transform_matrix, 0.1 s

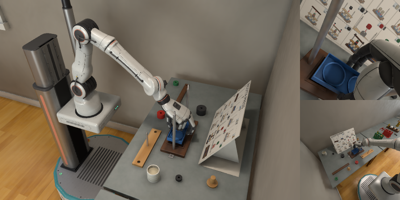R 640 -10 70, -2 1 -100, 100 -1 -2, 75, tips 22 19 177, 34 115 178, 9 115 178, -14 61 79, -31 59 72. Base. Camera 914 -966 1055, -32 71 -62, 92 38 -4
matrix: 0.007 1.000 -0.016 0.640 1.000 -0.007 0.010 -0.010 0.009 -0.016 -1.000 0.070; gripper: 0.075; thumb: 0.022 0.019 0.177; index: 0.034 0.115 0.178; middle: 0.009 0.115 0.178; ring: -0.014 0.061 0.079; little: -0.031 0.059 0.072
base: 0.000 0.000 0.000

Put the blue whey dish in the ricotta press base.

matrix: 0.007 1.000 -0.003 0.644 1.000 -0.007 0.008 -0.008 0.008 -0.003 -1.000 0.064; gripper: 0.060; thumb: 0.023 0.037 0.175; index: 0.033 0.104 0.177; middle: 0.009 0.106 0.177; little: -0.030 0.059 0.073
